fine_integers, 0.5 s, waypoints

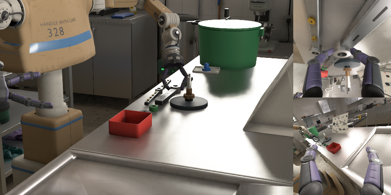R 371 -461 224, 56 82 -14, 75 -57 -34, 126, tips 0 -74 146, 0 74 147. L 364 384 23, 30 -41 -86, 81 59 0, 38, tips 0 27 145, 0 -27 146. Base. Camera 1250 -1435 585, -47 83 -29, 87 49 0
37070,-46118,22350,-18149,-5830,-13073,12610,0,-7439,14612,0,7364,14674,36421,38430,2308,12036,23638,-3246,3824,0,2737,14548,0,-2746,14611,0,0,0

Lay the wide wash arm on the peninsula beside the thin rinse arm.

37076,-46121,22354,-18158,-5830,-13071,12610,0,-7436,14613,0,7360,14675,37212,37459,5372,11594,23739,-3099,5846,0,3834,14561,0,-3664,14620,3,-14,-2
